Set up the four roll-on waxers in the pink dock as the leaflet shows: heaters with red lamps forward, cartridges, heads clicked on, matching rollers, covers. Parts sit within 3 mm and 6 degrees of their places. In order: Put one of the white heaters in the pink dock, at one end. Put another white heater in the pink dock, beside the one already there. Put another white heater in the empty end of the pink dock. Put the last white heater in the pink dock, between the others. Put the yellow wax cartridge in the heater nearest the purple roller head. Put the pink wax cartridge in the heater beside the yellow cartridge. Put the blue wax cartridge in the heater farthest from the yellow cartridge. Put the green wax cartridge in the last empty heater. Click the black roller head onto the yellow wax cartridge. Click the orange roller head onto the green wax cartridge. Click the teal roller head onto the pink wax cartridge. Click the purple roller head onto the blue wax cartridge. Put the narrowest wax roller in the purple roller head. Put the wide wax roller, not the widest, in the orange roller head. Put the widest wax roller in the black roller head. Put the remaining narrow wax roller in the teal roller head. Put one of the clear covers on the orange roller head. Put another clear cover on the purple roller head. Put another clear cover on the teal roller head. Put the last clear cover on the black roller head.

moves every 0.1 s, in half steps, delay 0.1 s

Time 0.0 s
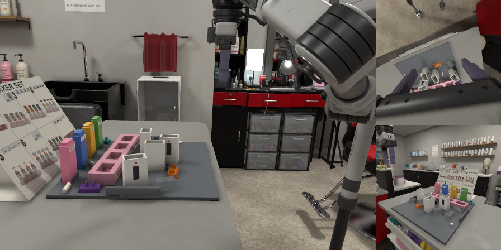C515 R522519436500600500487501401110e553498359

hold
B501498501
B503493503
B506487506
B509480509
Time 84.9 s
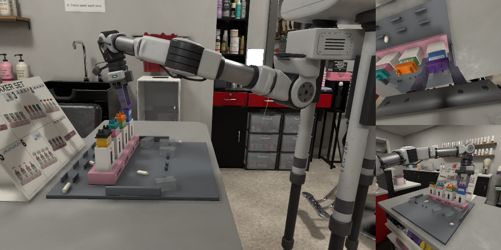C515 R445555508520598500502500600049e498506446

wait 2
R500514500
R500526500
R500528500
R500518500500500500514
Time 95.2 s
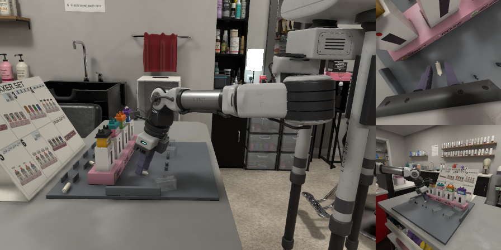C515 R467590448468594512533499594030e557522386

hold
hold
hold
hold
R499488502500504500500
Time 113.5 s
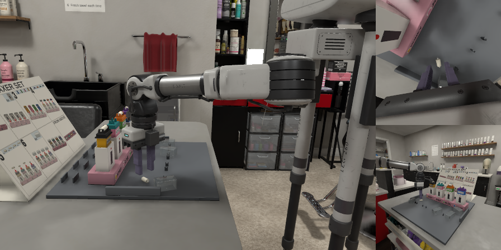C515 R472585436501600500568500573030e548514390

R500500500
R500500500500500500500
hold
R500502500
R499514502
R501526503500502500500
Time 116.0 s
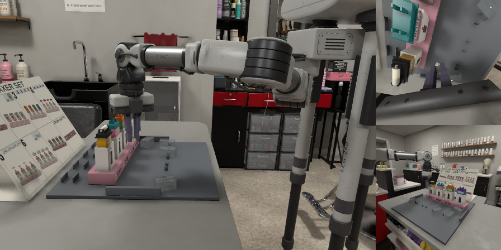C515 R460563447500600500589500546011e536505398

R446450554500546500500
R447480552500544500500
R451500548500540500500
R463510536499530502500
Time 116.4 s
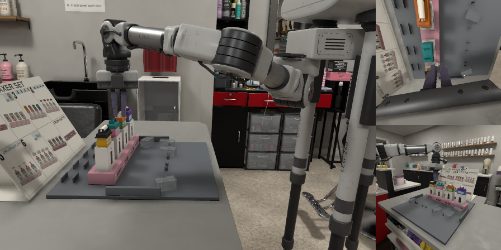C515 R449551458501600500599499515011e524502408

R476510524499520502500
R489506510
R496504503500504500500
hold
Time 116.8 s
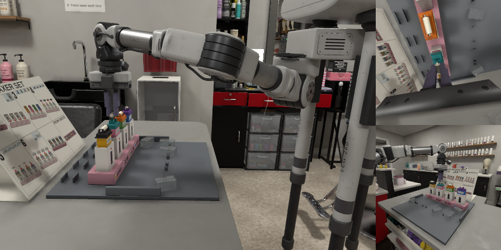C515 R443553463501600499600499499011e518504413

hold
R500506500
R500514500
R500520500
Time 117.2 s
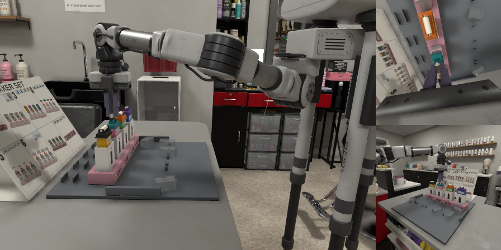C515 R443553463501600499600499498011e518504413

R500518500
R500514500
R500510500500500500515
R500504500500500500511
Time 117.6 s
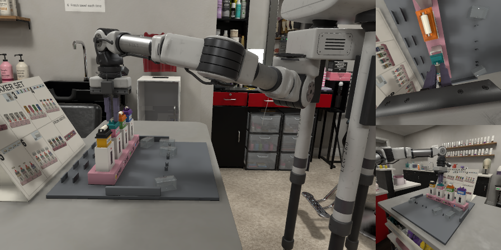C515 R443557463501600499600499498011e518506412

hold
hold
hold
hold
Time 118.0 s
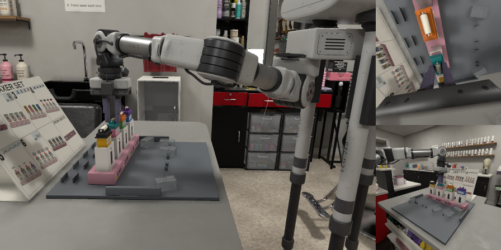C515 R443557463501600499600499498026e518506412

hold
hold
R504468502
R510442507500502500540
R528450515500506500540
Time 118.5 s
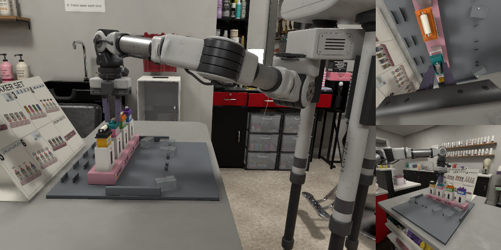C515 R444555463501600500600499498022e518505412

R546484528500512500540
R568512538500516500540
R584526548500518500540
R590548553500520500533
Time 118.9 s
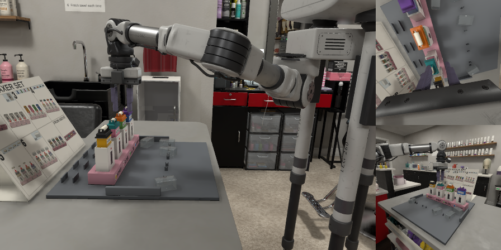C515 R452550469500600499600500491040e521502411

R590570553501522498500
R590588553501522498500
R588592552501520498500
R577588547501516498500
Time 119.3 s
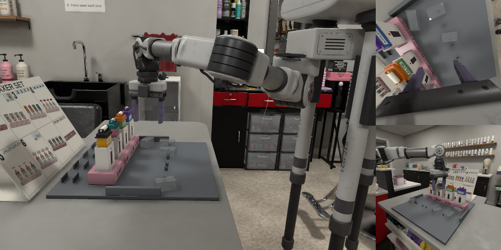C515 R470563480500600499597500476073e523506407

R562580538501514498500e487544499
R538560522e490538498
R519538511502504501500e496522498
R505518503
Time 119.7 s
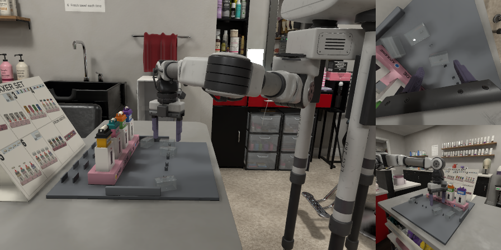C515 R483579488501600500594499467073e521514406

hold
hold
hold
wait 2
R498500499
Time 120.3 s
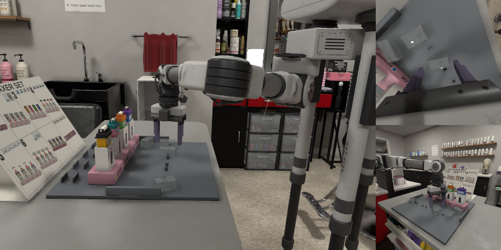C515 R484581488500600500594500466073e521515406

hold
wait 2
R500524500
R500546500
R500548500
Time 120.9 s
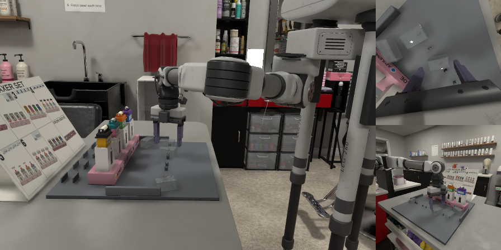C515 R484584488500600500594500466073e521516406

R500532500500500500470
R500518500
hold
hold
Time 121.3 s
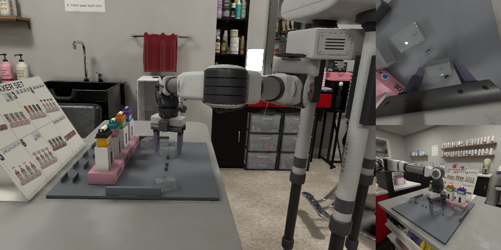C515 R484590488500600500594500466073e520520406

hold
hold
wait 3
R500488500
R500472500
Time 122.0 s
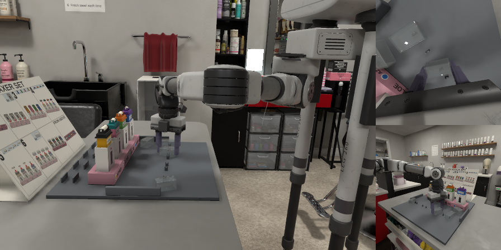C515 R484590488500600500594500466055e520520406

R498446499500502500500
R491426500500508500500
R470412499498526499500
R446406497498548499500
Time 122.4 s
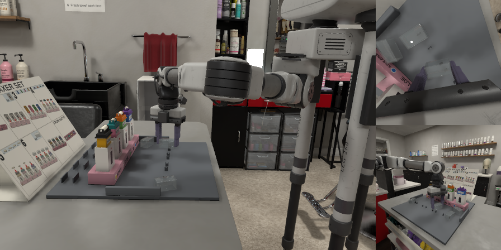C515 R483580488500600500593500464055e521515406

R422402497500568500500
R409404497500582500500
R402408498500588500500
R400416497499590502500
